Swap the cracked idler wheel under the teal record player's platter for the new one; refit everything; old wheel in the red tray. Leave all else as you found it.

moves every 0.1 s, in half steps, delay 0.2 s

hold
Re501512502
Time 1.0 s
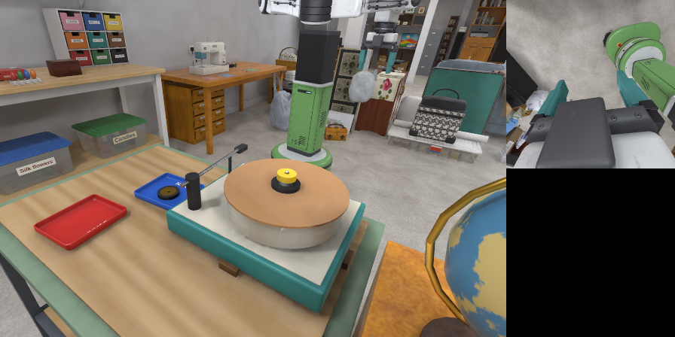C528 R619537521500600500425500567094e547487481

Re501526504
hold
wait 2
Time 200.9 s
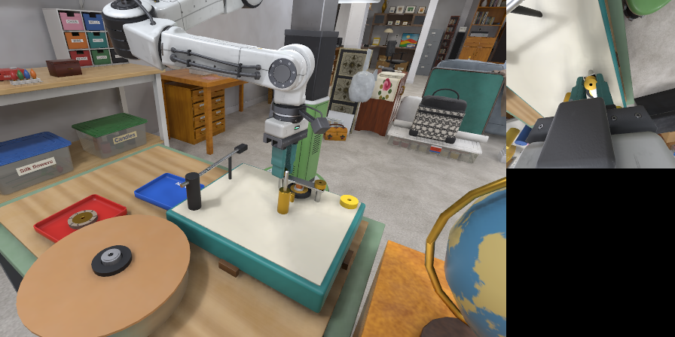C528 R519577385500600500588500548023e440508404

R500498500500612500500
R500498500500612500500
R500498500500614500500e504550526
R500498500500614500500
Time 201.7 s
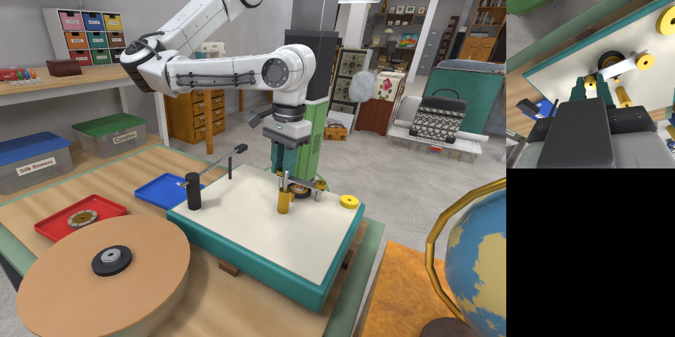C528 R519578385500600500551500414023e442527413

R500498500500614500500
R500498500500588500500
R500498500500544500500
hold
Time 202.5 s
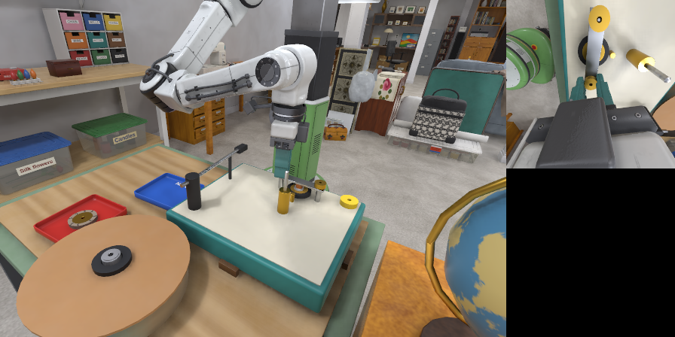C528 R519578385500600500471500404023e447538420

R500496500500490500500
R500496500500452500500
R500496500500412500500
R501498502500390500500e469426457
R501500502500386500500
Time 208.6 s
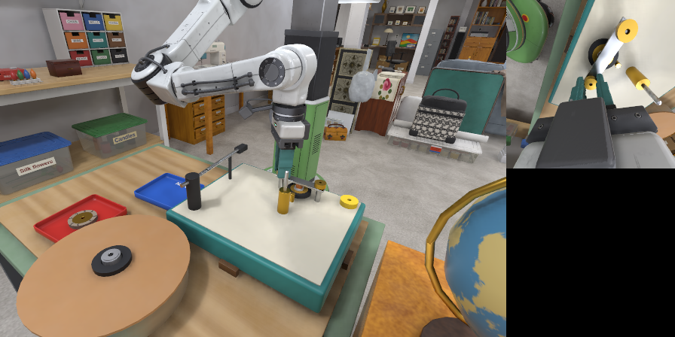C528 R520577385500600500492500400023e446536419

hold
hold
R498500501500498500510
R498498501500492500500
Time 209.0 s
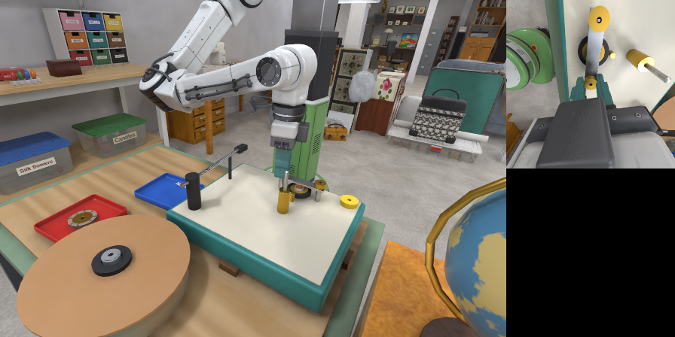C528 R520577385500600500471500404023e447538420

R498498501500454500500
R500498500500412500500
R502498499500390500500e471428457
R503500501500386500500
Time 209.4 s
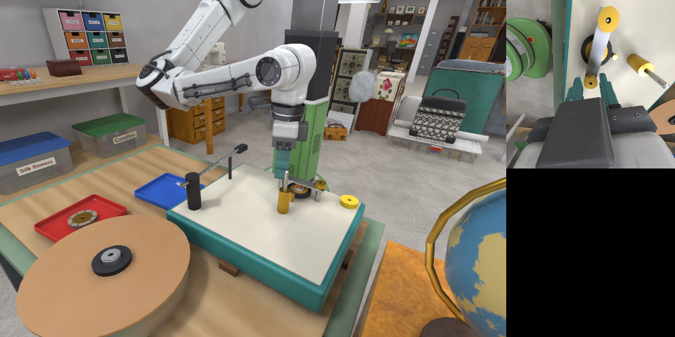C528 R519577384500600500512500401033e445534417

R501500502500386500500
R501500502502386499500
R500498500500386500500
R500498500500388500500
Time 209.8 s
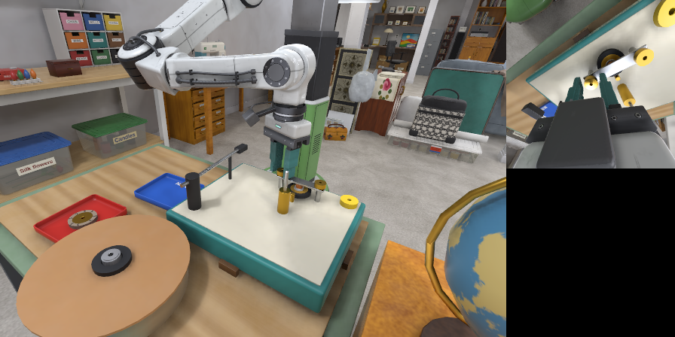C528 R519577385500600500581500442033e441520409

R500498500500388500500
R500500500502388499500
R500500500502386499500
R500500500499386498500
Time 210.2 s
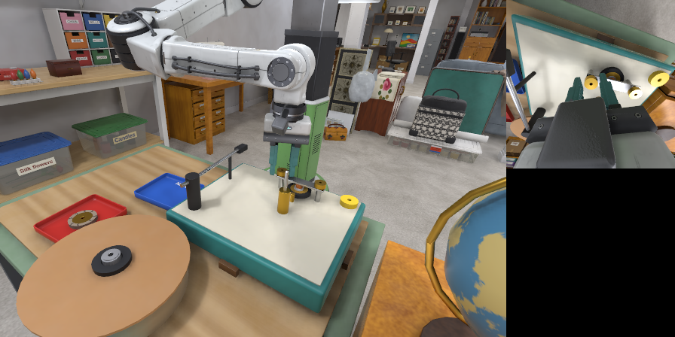C528 R519577385499600500600500509033e440510404

R501498502499386498500
R501498502500388500500
R500498500500388500500
R500500500500386500500e505470488
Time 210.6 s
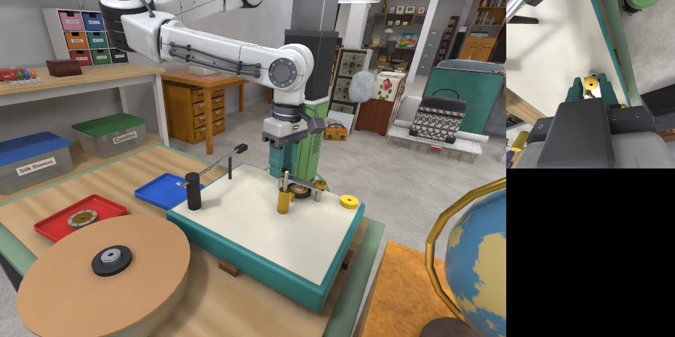C528 R519577385500600500561500579033e440501400

R500500500500386500500
R500500500500388500500
R500498500500388500500
R500498500500386500500
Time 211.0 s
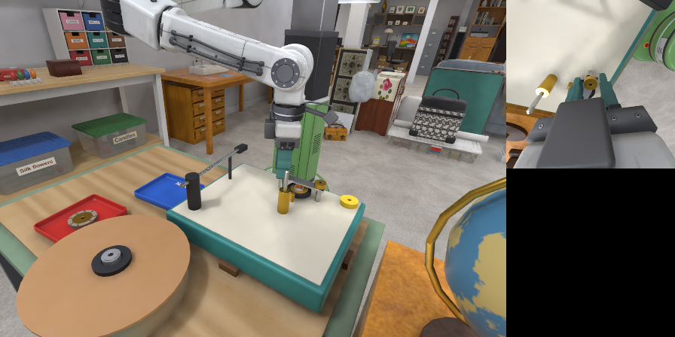C528 R519577385500600500474500597033e442494398

R502498499500386500500e503492497
R500500500500388500500
R501500502500388500500
R500498500500386500500
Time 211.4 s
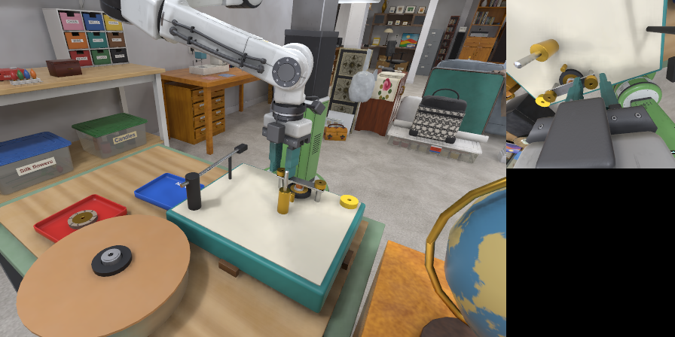C528 R519577385500600500417500555033e443490396

R500500500500386500500
R500500500501386502500
R500498500500386500500
R500500500500394500467e503488497
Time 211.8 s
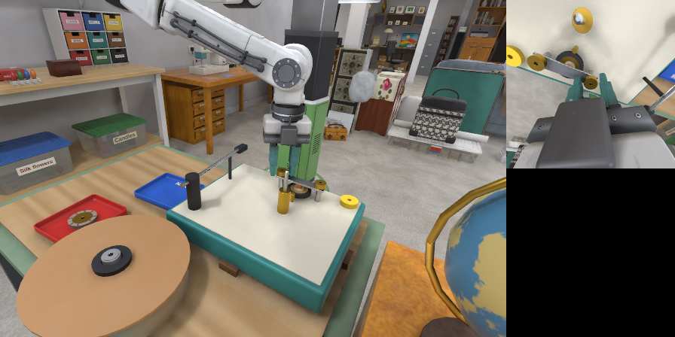C528 R519577384500600500406500466033e445484394

R500502500500434500500
R501502502500482500500
R500500500500540500500
R500500500500586500500
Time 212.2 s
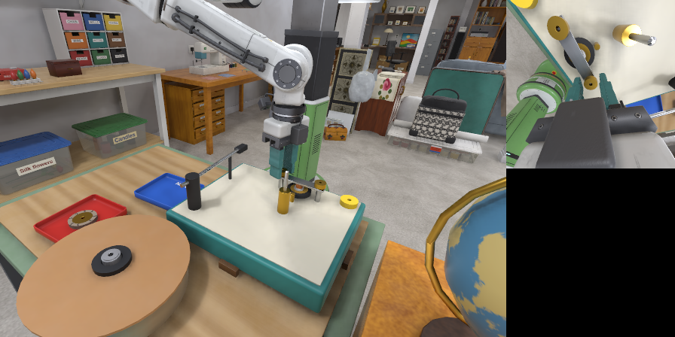C528 R519578385500600500423500436032e446483394

R500500500500610500500
R500500500500614500500
R500500500500614500500
R500500500500614500500
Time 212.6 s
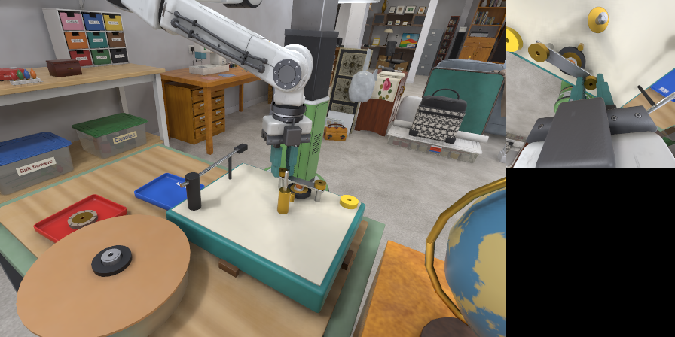C528 R519578385500600500400500508024e444486395

R500500500500612500500
R500500500500612500500
R500500500500614500500e489532512
R500500500500614500500
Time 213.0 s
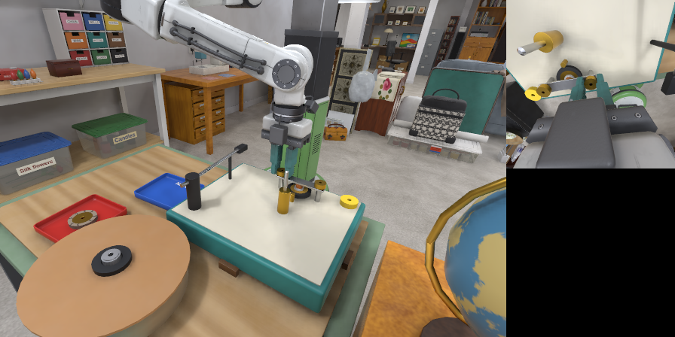C528 R519578385500600500438500578024e443491397

R500500500500614500500
R500500500500614500500
R500500500500612500500e493542517
R500500500500612500500
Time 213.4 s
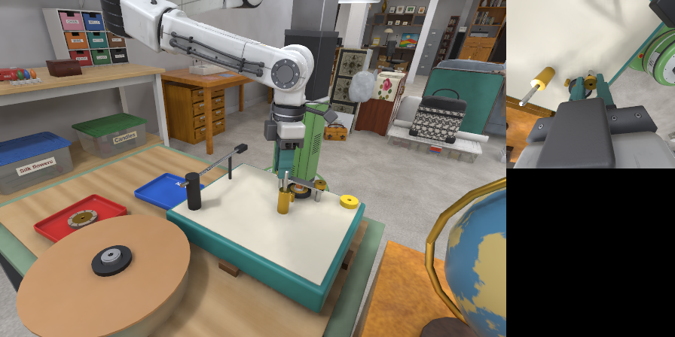C528 R519578385500600500515500599024e441498399

R500500500500614500500
R500500500500614500500
R500500500500614500500
R500500500500614500500
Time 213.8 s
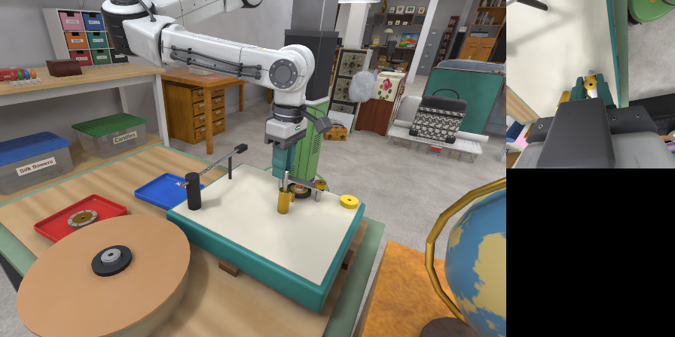C528 R519578385500600500576500565024e440507403

R500500500500616500500
R500500500500616500500e500550525
R501500502500616500500
R501500502500616500500
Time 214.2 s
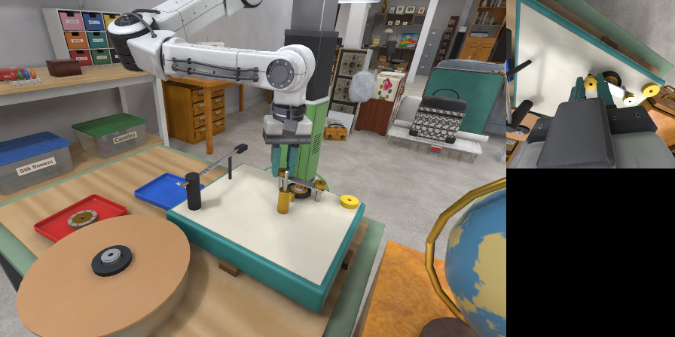C528 R519578384500600500598500479024e440515407

R500500500500616500500
R500500500500614500500
R500500500500616500500e514554531
R500500500500616500500
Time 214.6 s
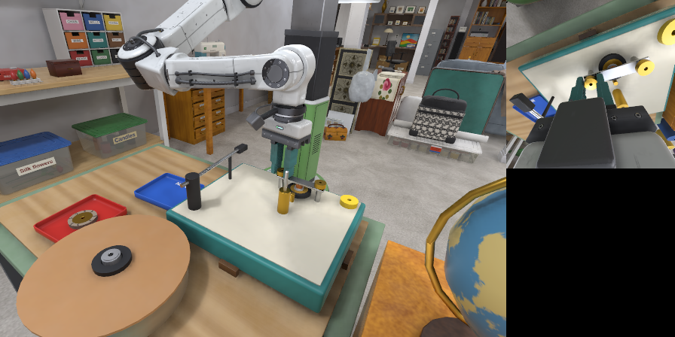C528 R519578385500600500560500420024e442525412

R501502502500614500500
R500502500498608501500
R500500500501570502500
R500500500501528502500
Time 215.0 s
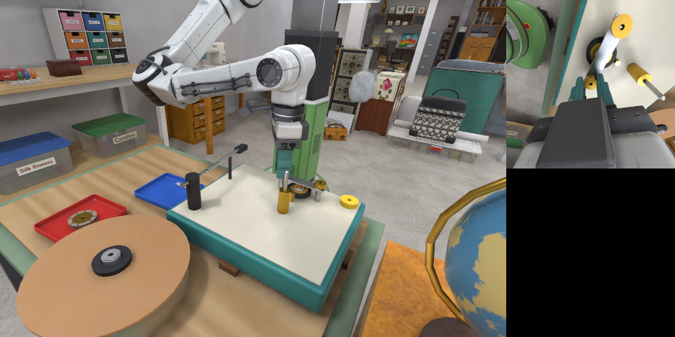C528 R519578385500600500478500403024e446536419

R500500500500508500500
hold
hold
R500500500500502500517
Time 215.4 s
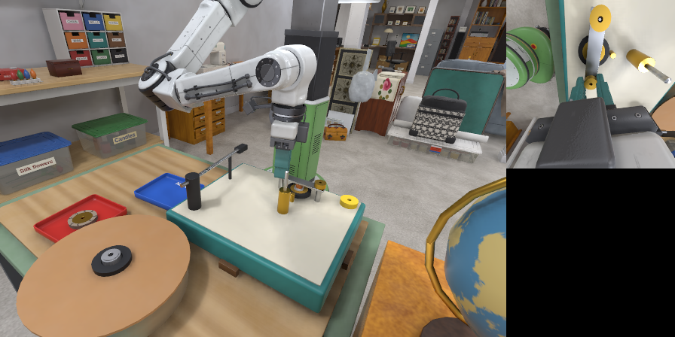C528 R519578385500600500472500404023e447537420

hold
hold
hold
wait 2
R500492500
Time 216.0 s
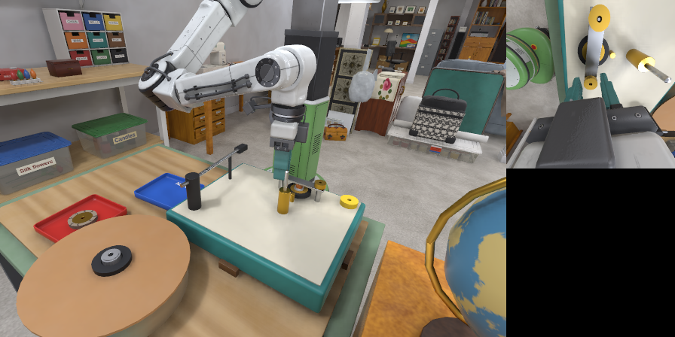C528 R519578385500600500472500404040e447538420

R500480500
R502472499500490500500
R506472498500476500500
R513478494500452500500e494454462
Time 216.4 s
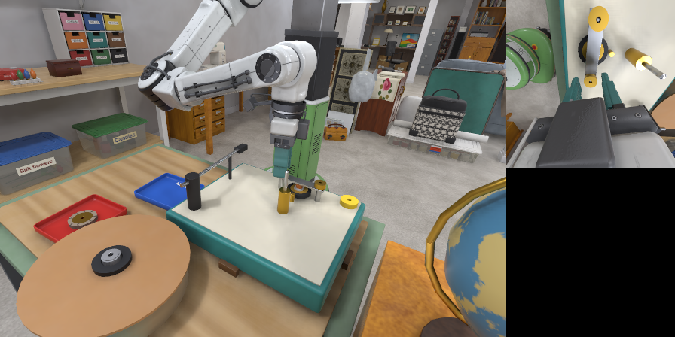C528 R519574384500600500474500403040e447536418

R520484489500426500500e492436450
R521490487500408500500e492416442
R523494486500400500500e499420446
R522496484500396500500
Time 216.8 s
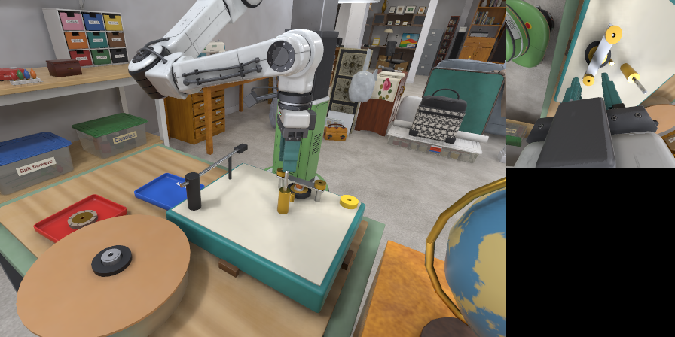C528 R523571382500600500531500405040e445524409

R524498484500394500500
R524498484499394498500
R525498486500394500500
R525498486500394500500
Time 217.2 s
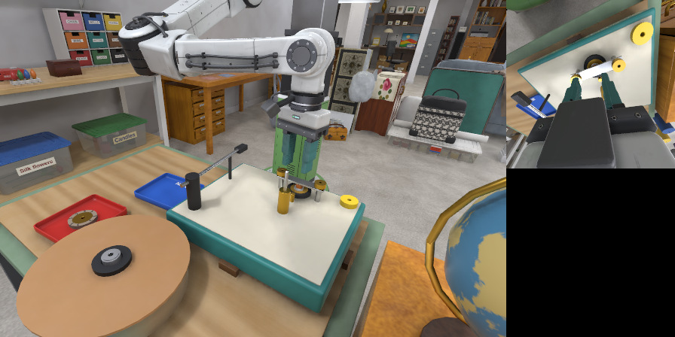C528 R528571379500600500583500445040e448512400

R525500486500394500500
R524500484500394500500
R524502484500394500500e524480482
R523504486500396500500
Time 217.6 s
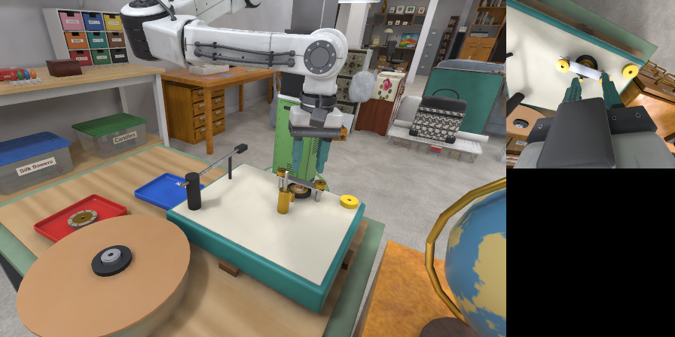C528 R533571375499600500596501528040e453504394

R523508486499398498500
R519512488500412500500
R514516491500436500500
R509522495500462500500
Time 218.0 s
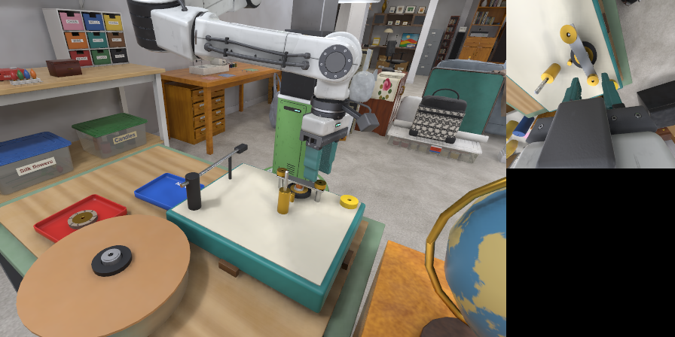C528 R538573372500600500558500582040e458501391

R503528497500482500500
R502524499500496500460
hold
hold
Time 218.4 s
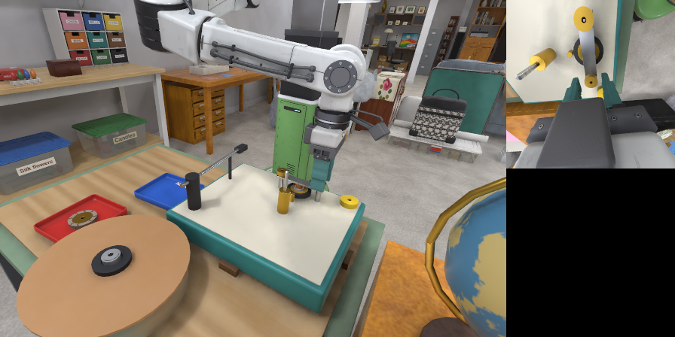C528 R539577372500600500547500588040e460502391

hold
hold
hold
hold
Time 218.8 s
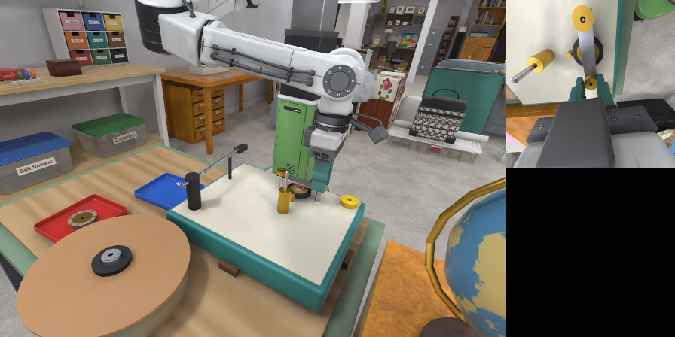C528 R539578372500600500548500588024e460503391

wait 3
R500500500500544500500
R500500500500590500500
R498500501500612500500
R500500500500614500500e496536514
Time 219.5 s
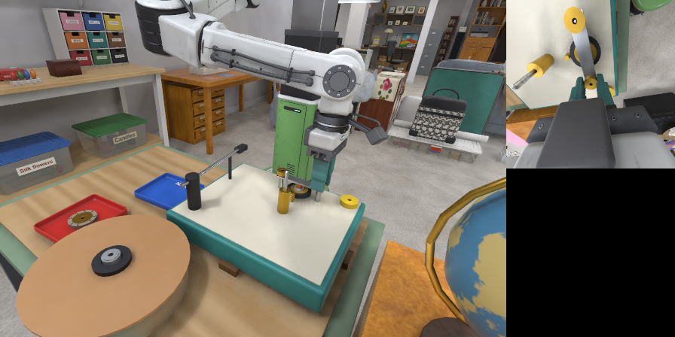C528 R539578372500600500572500569024e460504391

R500500500500616500500
R500500500500616500500
R500500500500616500500
R500500500500616500500
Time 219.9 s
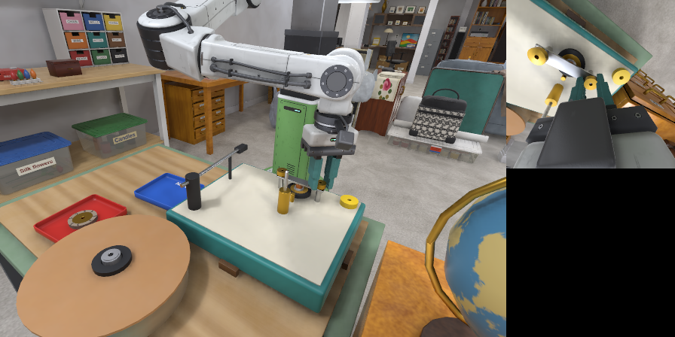C528 R539578372500600500600500495024e460511394

R500500500500614500500
R500500500500616500500
R501500502500614500500
R501500502500614500500
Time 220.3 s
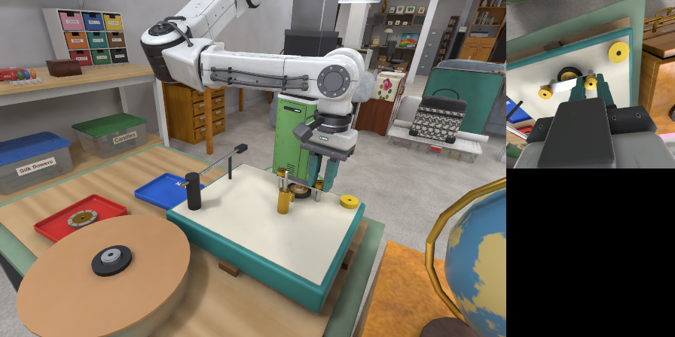C528 R539578372500600500565500424024e460517397

R500500500500616500500e509542520
R500500500501608502500
R500500500501570502500
R500500500500528500500
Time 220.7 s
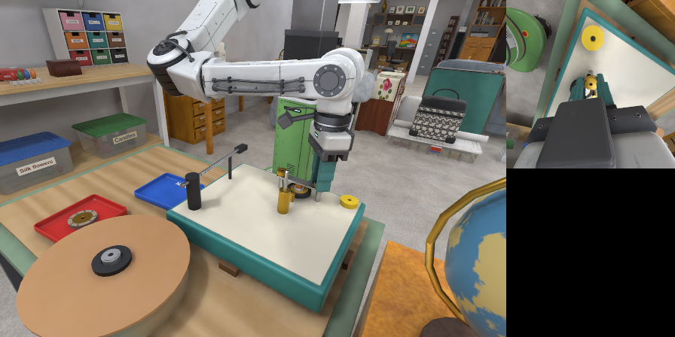C528 R539578372500600500484500401024e461525401

hold
hold
R500500500500500500517
hold
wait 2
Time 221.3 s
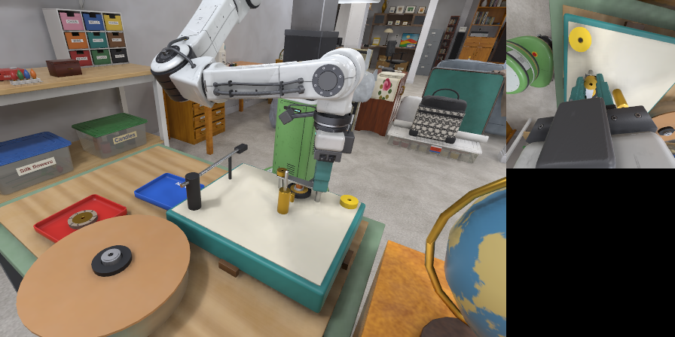C528 R539578372500600500478500402023e462526401

hold
hold
R500498500
R500486500
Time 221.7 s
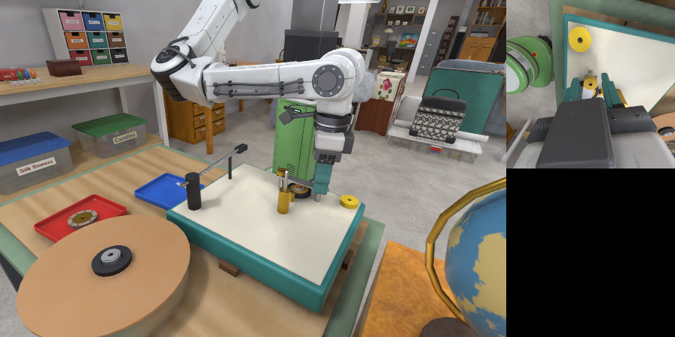C528 R539578372500600500478500402040e462526401

R498470501
R493446498500492500500
R482430495500480500506
R456428487500452500500
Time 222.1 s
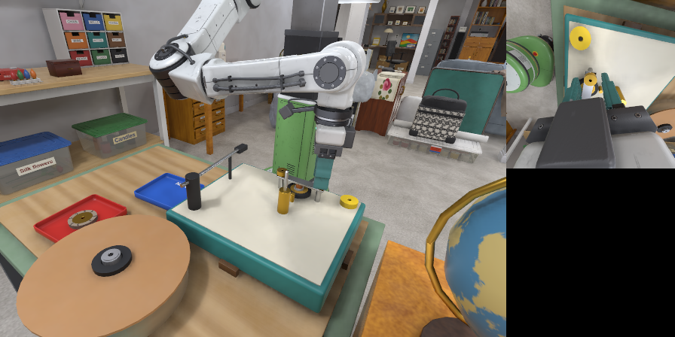C528 R537570372500600500482500402040e461524400

R432440478500424500500e437430493
R413464471500404500500e423422502
R408486469500398500500
R406502469500396500500
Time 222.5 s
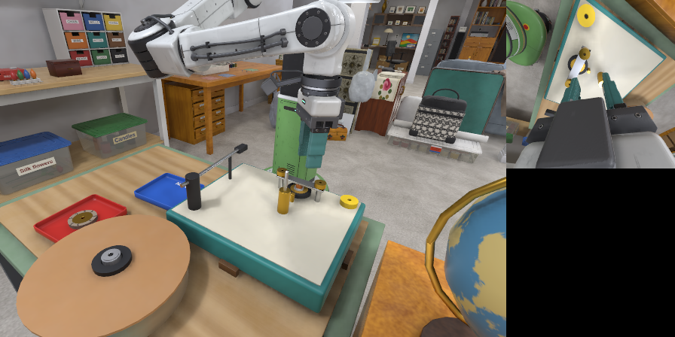C528 R525560368500600500529500404046e449510399

R408510469500398500500
R411512466500398500500e443462527
R412512463500398500500
R414512462500400500500
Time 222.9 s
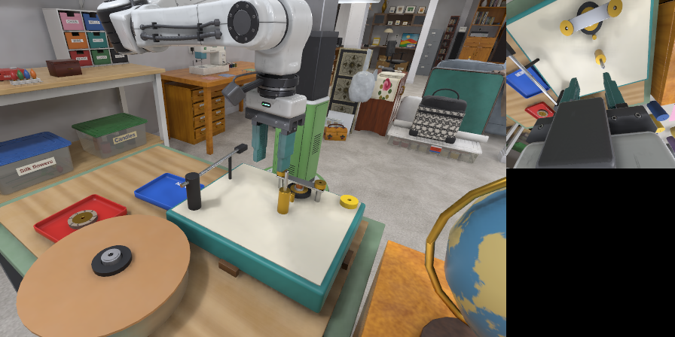C528 R506561361500600501586500449046e436502404

R418512461500402500500
R419510459498402501500
R421510458498402501500
R421512458500404500500
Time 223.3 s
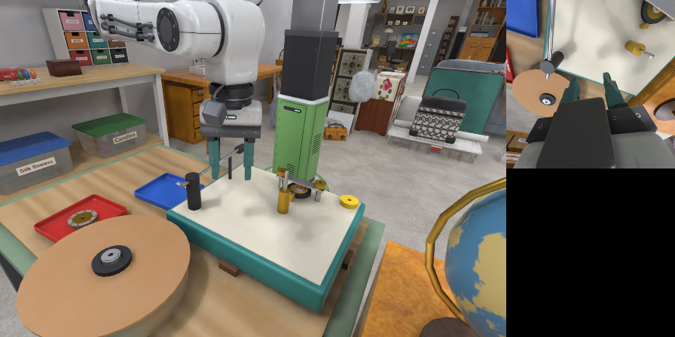C528 R488564353500600500598500518046e428497409

R423512456500404500500
R422512454500402500500
R423510451500402500500
R425510451500404500500
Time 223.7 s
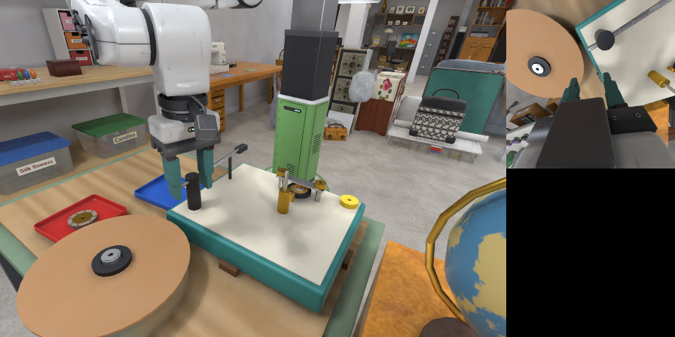C528 R471566344500600501564500577046e426494411

R427512450500404500500
R428516452500406500500
R433528454497412499500
R438542459497418499500
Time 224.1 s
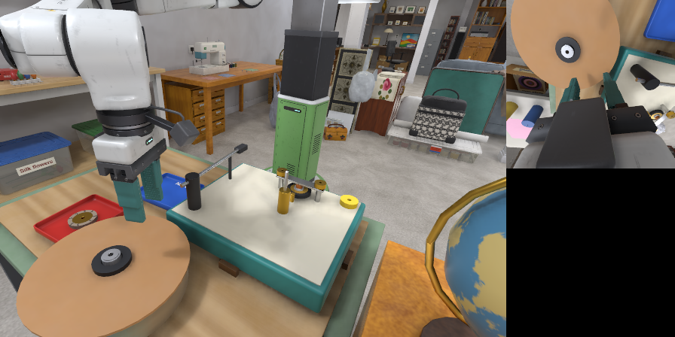C528 R455569334500600501501499600046e428494409

R457544472500442500500
R481538485501472502500
R497526497
R500514500498498501500
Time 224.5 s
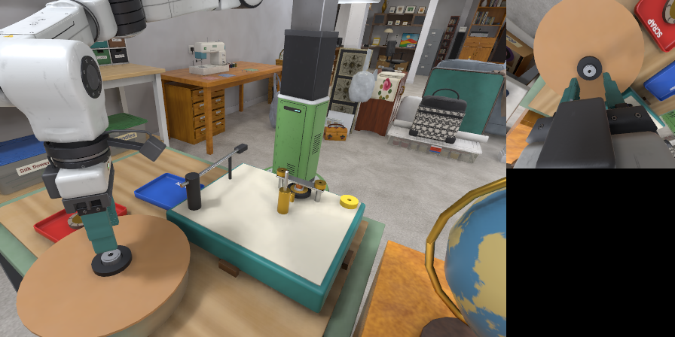C528 R446578328500600501460499592046e432498406

hold
hold
hold
hold
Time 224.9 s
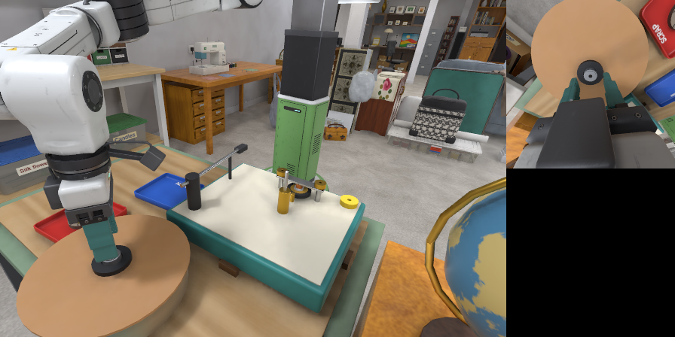C528 R446579328500600500460500591046e433499406

R500512500
R503526501
R503534501
R500530500
R500520500
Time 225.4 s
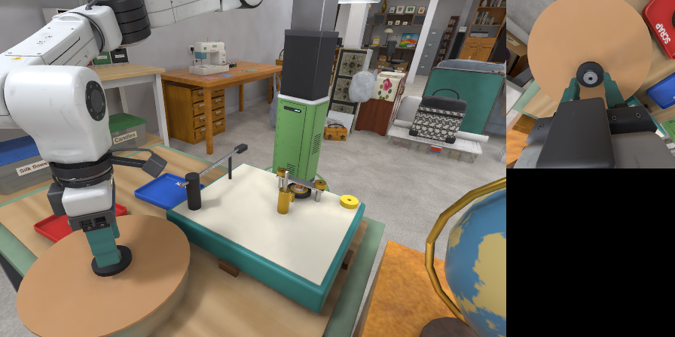C528 R446585328500600500460500592046e434502406

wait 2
R500498500500500500460
R500498500500500500460
R500498500500500500460
hold
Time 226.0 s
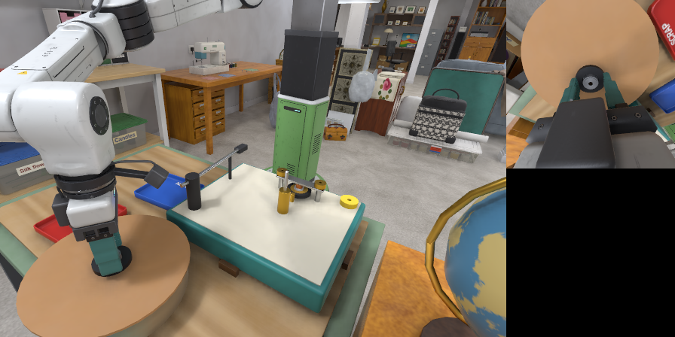C528 R446587328500600500460500592046e435503405

R500498500500500500462
hold
hold
hold
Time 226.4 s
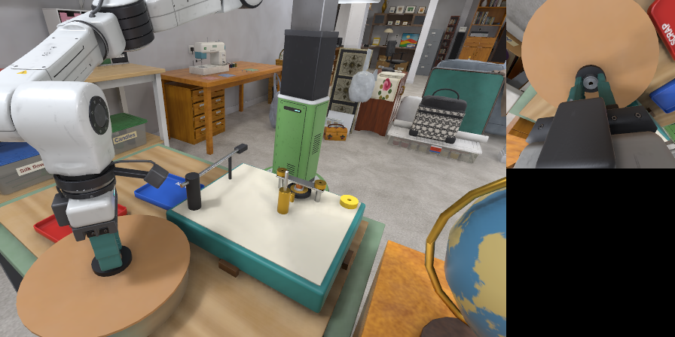C528 R446586328500600500460500591028e435503405

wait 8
R500484500
R500466500
R502432499
R504406499
R504386501
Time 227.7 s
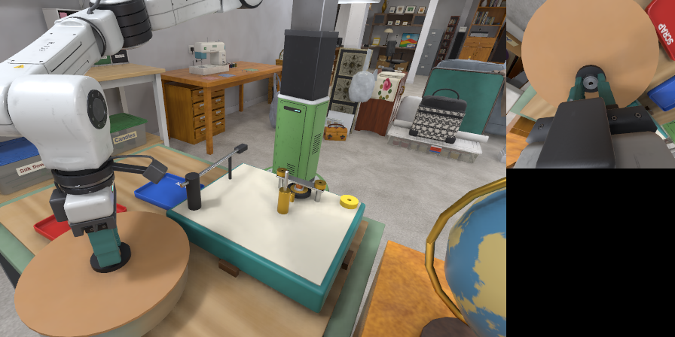C528 R446581328500600501460500592028e433500406

R507382502
R511384503e483452506
R516390503e488450502
R523392505
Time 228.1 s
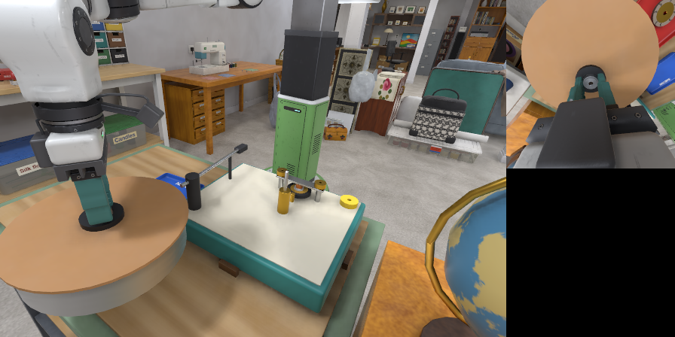C528 R448559328500600500460500591028e428489407

R530394509
R544402513
R560418516
R581448522
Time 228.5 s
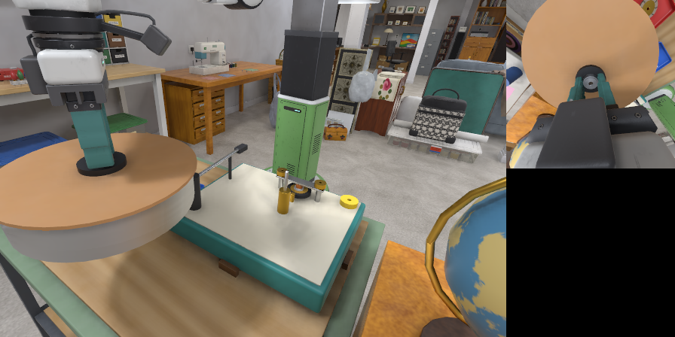C528 R454538330500600500460500592028e427478407

R591480527
R596506532
R595514534
R593516541
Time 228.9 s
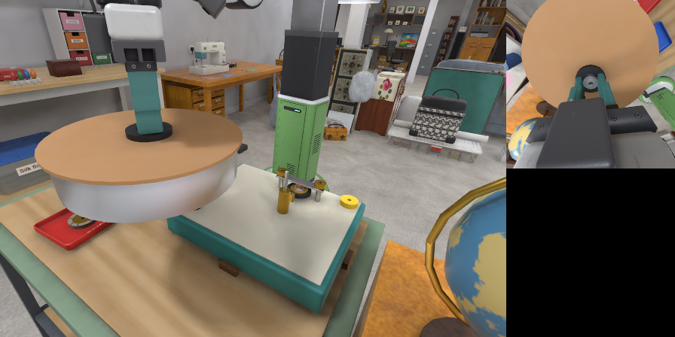C528 R472534335500600500460500592028e429475405

R591516546
R587516550
R588516551
R585516555
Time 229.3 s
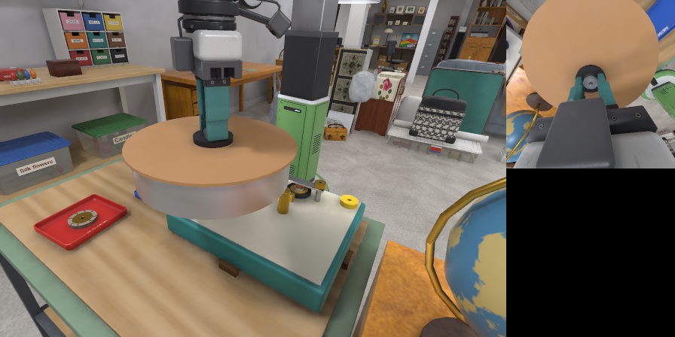C528 R494540345500600500460500592028e433477402

R584516557
R580520558e531522479
R577526557
R559540546
